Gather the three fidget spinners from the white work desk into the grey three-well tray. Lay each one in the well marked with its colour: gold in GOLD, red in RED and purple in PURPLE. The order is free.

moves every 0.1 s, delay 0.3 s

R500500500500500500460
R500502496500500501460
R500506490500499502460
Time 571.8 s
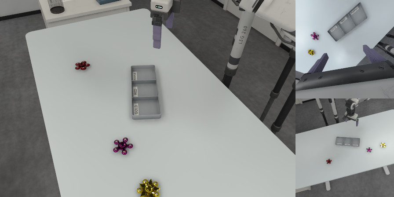C545 R510600413500600500534500594110e588567375

R499512479501497505500
R499518468501495508460
R499523458501494510500
R499525454501494511500
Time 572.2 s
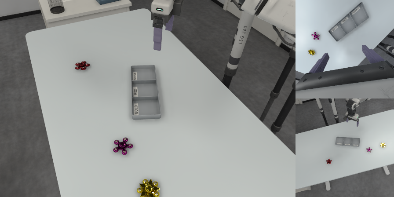C545 R510602409497600500533501594090e590568373

R499526452502494511500
R499526451502494512500
R499527451501494512500
R499527451501493512500
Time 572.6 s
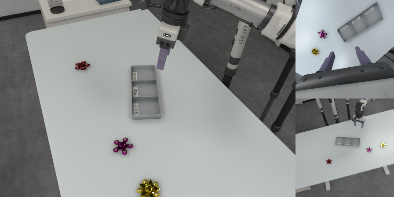C545 R509612391482598502524503597065e603577364

R499526451501493511500
R499526451502493511500
R499527452501494512500
R499528452501494512500
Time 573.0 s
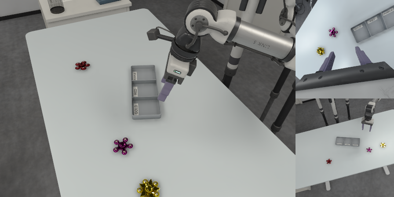C545 R509623371466594501515504599065e616589359

R499528452501493512500
R499528452501493512500e516535500
R500531454501493512500
R500533456502494512500
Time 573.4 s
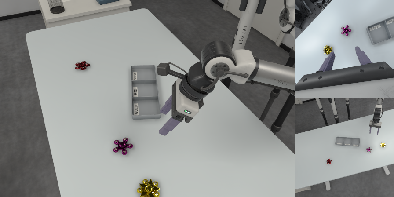C545 R508634351451587500505503600065e625601358

R500535460501494511500
R499535466501494510500
R500530474501495508500
R500522482
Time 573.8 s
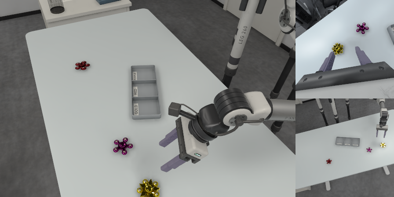C545 R508648333438578497496501600065e630616359

R500513491
hold
hold
hold
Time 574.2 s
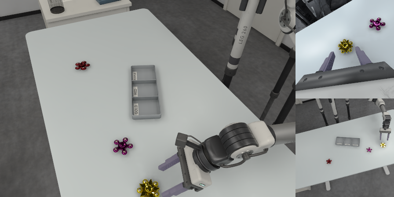C545 R508658325433574495492500600065e631624361

R497505501
R494511501
R491519502
R491523502
R494520501
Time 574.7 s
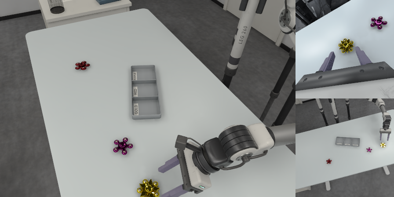C545 R507659326433574495492500600065e630624361

R497513500
R500506500
R500502501
hold
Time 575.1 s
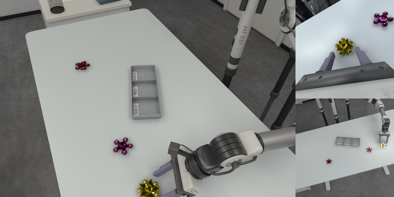C545 R505667326433574495492500600065e628628362

hold
R500500500500500500460
R500500500500500500460
R500500500500500500460
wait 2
R500500500500500500460
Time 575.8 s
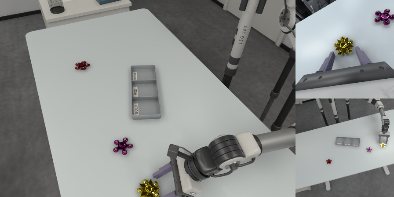C545 R504668326433574495492500600065e628628362

R500500500500500500490
R500500500500500500490
R500498500500500500490
R500492500
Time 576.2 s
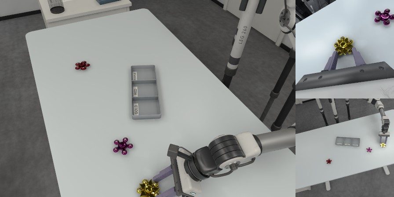C545 R504668326433574495492500600045e628628362

R500484501
R500473509
R499467520
R498471535
R498483548
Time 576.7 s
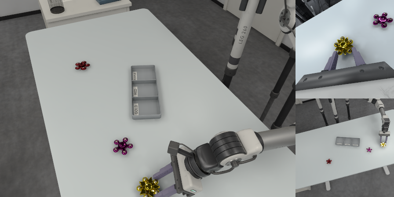C545 R505662328433574495492500600045e629625361

R498492555500501499500
R498497557e502503501
R497499557
R497501557
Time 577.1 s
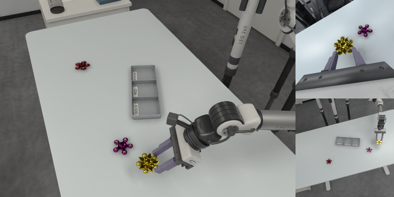C545 R504654345433574494492500600045e632621360

R497501557500501499500
R498502557
R498503557
R498505556
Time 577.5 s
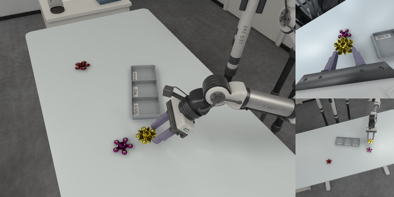C545 R503653368434575495493500600045e630623360

R497508553501501499500
R498510548
R499510536
R499508523
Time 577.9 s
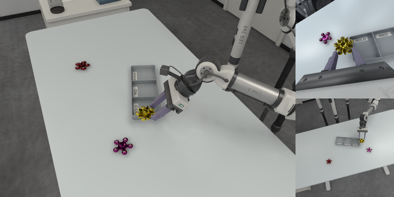C545 R502655391434575496494500600045e624625361

R499504511
hold
hold
hold
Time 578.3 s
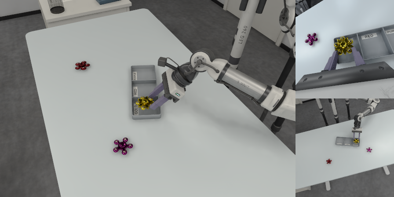C545 R502658402435576496494500600045e619628362

R501505501
R501511502
R501517502
R501519501
R501516500
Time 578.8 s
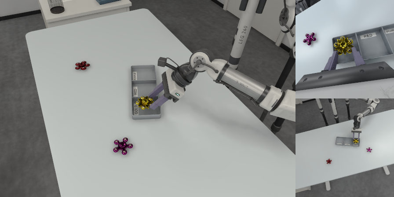C545 R502661403435576496494500600045e619629363

R500510500
R500505500
hold
hold
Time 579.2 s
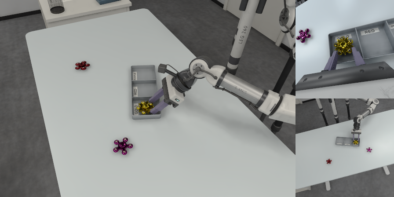C545 R502667403434575496494500600045e620633364

R500501500500501499510
R500501500500501499508
hold
hold
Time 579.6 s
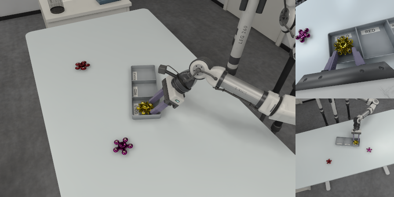C545 R502667403434575497495500600045e621633364

hold
hold
R500496500
R500490500
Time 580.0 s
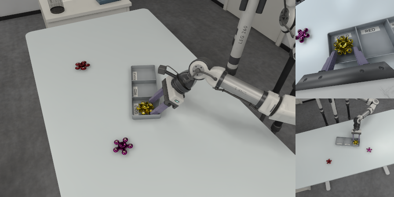C545 R502667403435576497495500600055e620633364

R500479500500499500500
R499466499500498500500
R495463490500493500500
R489470475500487501500
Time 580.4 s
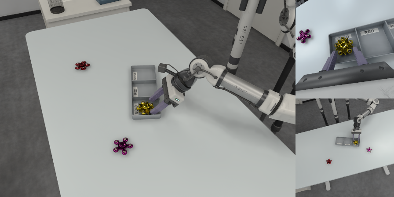C545 R502663403435576496494500600053e620631363

R483483463500483501500
R480494456500481501500
R480501455499481500500
R480506454499480501500
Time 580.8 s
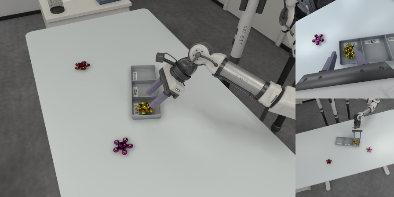C545 R498651394436575486479500598053e615625362

R481509457500481501500
R483513461500482501500
R486513468499486501500
R490512478499491500500
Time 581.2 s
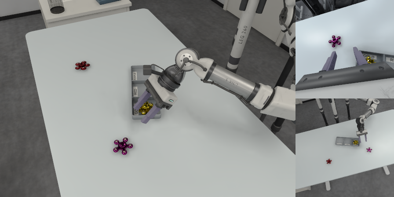C545 R490653376441575469453500589053e608625363

R495508487500496500500
hold
hold
R500500500
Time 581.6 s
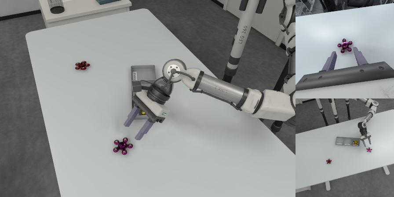C545 R485657366446575461441500581053e603626365

hold
R498503499500500500513
R496508498
R493515497
R492523496
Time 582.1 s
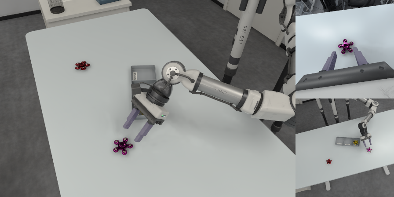C545 R485658366446574461441500581053e603626365

R493524496
R496517498
R498509500
hold
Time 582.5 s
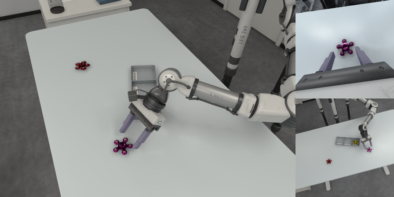C545 R482666364446575461441500581066e602629367

R500501500
hold
hold
R500500500500500500460
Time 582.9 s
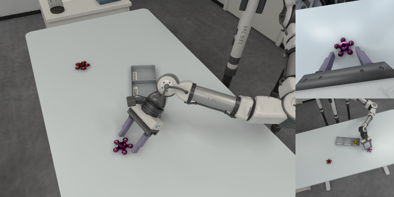C545 R482668364446574461441500581066e601630367

R500500500500500500460
R500500500500500500460
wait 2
R500500500500500500460
R500500500500500500490
R500500500500500500490
R500496500500500500490
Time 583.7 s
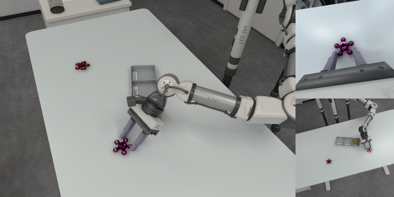C545 R482668364446574461441500581046e602630367

R500489500
R501479505500501500500
R502470513500503500500
R505469526500505500500e499484495
R507477541500508500500
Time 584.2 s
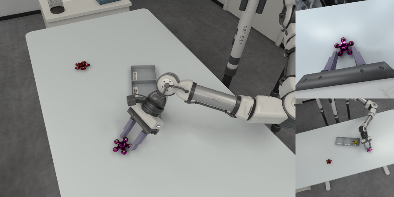C545 R482665364446574461441500581046e601629367

R509487552500510499500
R510494556500511499500
R510498556500511499500
R510500556500511499500
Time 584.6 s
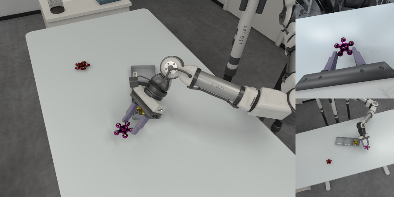C545 R484655377443574466449500586046e601624365

R510500556501511499500
R510501557501511500500
R510501557500511500500
R510502556500511499500
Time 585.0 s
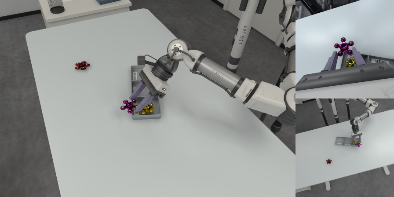C545 R489653400439575475463501593046e598625366

R510503556500511499500
R510504556501511499500
R510506554501511500500
R510509550500511499500
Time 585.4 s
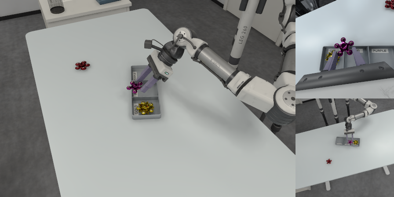C545 R493654423436576485477500597046e592627370

R508510541500508499500
R505508529500504500500
R503506517
hold
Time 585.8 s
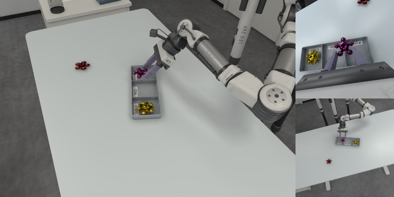C545 R497657444435576495492500600046e584629374

hold
hold
hold
hold
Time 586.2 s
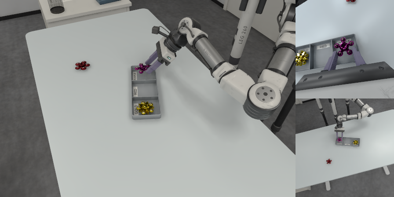C545 R498659450435576496494500600046e582630376

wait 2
R500505499500501500500
R501510498
R501517498e506505498
R501520499
R500516500
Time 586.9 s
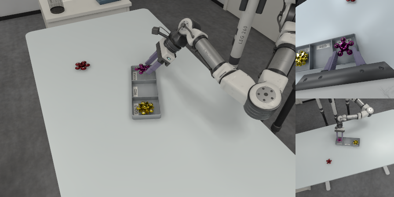C545 R498660450435576497495500600046e583631376

R501510500
hold
R500502500
hold
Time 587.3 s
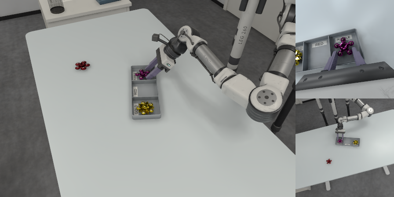C545 R499667449435576497495500600046e585633376

hold
R500500500500500500500
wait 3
R500500500500500500510
R500500500500500500508
hold
hold
R500498500
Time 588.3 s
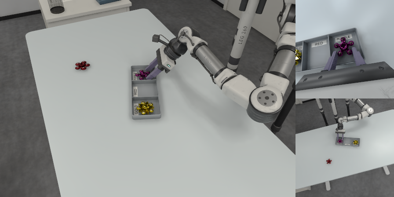C545 R499667449435576497495500600046e585633376

R500492500500500499500
R500483501
R499470501500501500500
R491464502500503501500
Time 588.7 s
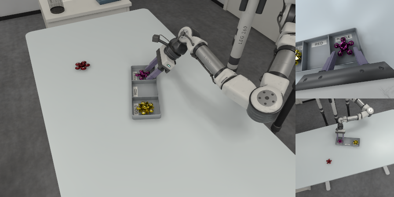C545 R499666449435576497495500600054e585633376

R474468505500507501500
R458479509500510501500
R450489511501512501500
R448496512501512502500
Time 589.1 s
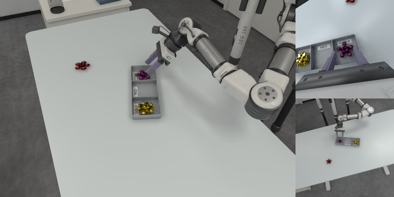C545 R496654450435576498498500600054e580626376

R447500511501512502500
R447502511500512502500
R447503511500512502500
R448504512501512502500
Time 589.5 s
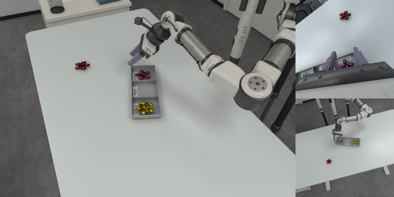C545 R476650455434575510514500599054e571622382

R448506512501512502500
R449508511500512502500
R453511510500511502500
R461513508500509502500
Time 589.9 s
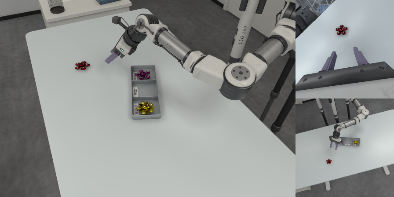C545 R455652459436574521531499595054e560620392

R473512505
R483508503500502501500
hold
hold
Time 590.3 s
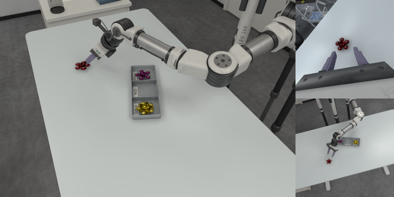C545 R437656463438573530544500590054e552619404

R500501499
hold
R499503500500500500514
R496507500
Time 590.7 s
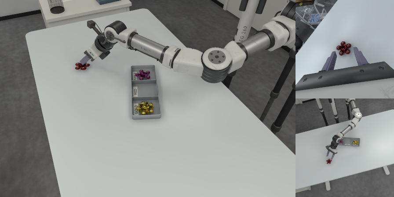C545 R434657464438572531545500590054e551620406

R493513500
R491521500
R492524500
R495519501
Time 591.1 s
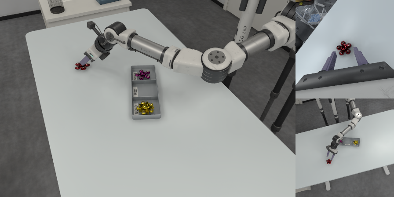C545 R433659464438572531545500590065e550621407

R498511500
hold
hold
hold
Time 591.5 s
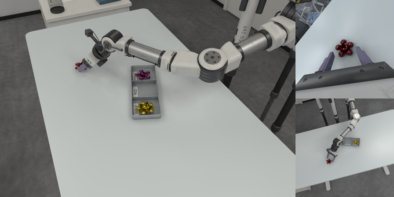C545 R430667464438572531545500589068e550624410

hold
R500500500500500500460
R500500500500500500460
R500500500500500500460
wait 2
R500500500500500500460
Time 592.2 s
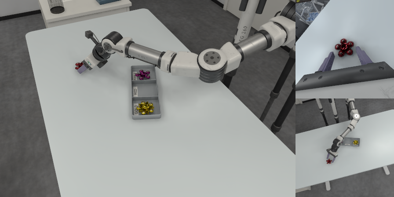C545 R430668464438572531545500589068e550624410

R500500500500500500490
R500494500500500500490
R500486500500500500490
R507474496500499500500
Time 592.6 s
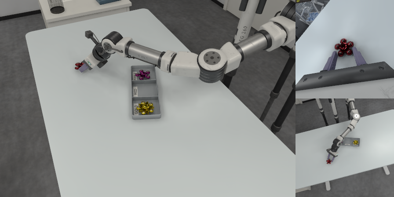C545 R430668464438572531545500589048e550624410

R516466491500497500500
R529470483500493500500
R541481477500490499500
R549491473500489499500
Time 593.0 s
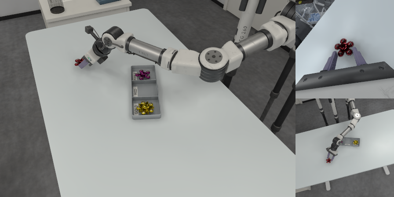C545 R433659462437572530543500590048e551620406

R551496471500489499500
R551500472500489499500
R551502472500489498500
R551502472500489498500
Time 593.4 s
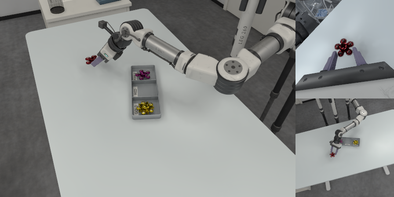C545 R451653452434572520529500596048e564620388

R551503471500489498500
R552504472500489499500
R552505472499488499500
R549508473499489498500
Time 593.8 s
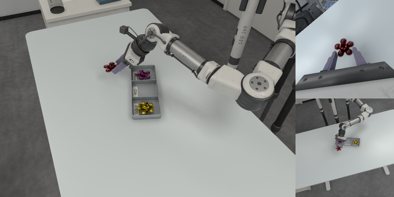C545 R472653441433573510514500599048e579624376

R545512475500490498500
R535512480500493499500
R524510487500496499500
R512506494
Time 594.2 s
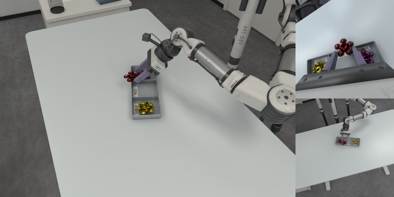C545 R492656430433574499499500600048e596628368

hold
R501501499
R500500499
R500500500
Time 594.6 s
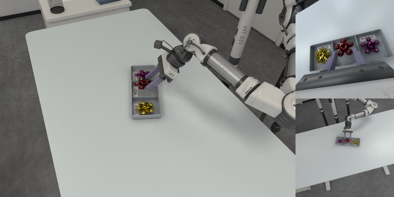C545 R499658426433574497495500600048e602630367

R501503500
R503509499
R503515499500499500500
R501520499
